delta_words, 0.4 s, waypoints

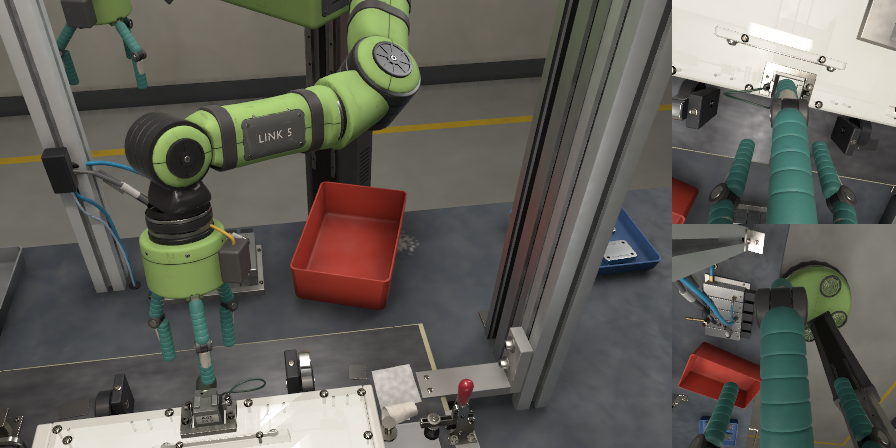R -318 423 822, 0 100 0, -80 0 60, 102. L -150 546 424, 4 96 -28, -64 -19 -74, 62. Camera 671, -1 65 76, 100 1 0

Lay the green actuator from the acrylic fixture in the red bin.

R right 0 tipaway 0 L right 3 down 47 near 27 tipnear 1
